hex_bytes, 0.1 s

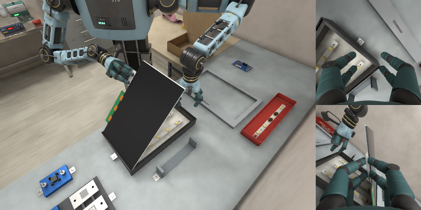R -125 428 505, 73 11 -68, -47 -64 -61, 0, tips 18 -8 130, 19 4 129, -19 7 130, -19 -5 130. L 115 554 486, 3 100 1, 99 -3 -12, 54, tips 19 35 131, 19 -35 131, -19 -35 131, -19 35 131. Base. Camera 645, -3 76 64, 100 3 0

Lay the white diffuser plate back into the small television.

7DE71982A8047DA731FFF8008008008008008008008008008008008008508798217FC7FE721846800800800800800800800800800800800800800800800
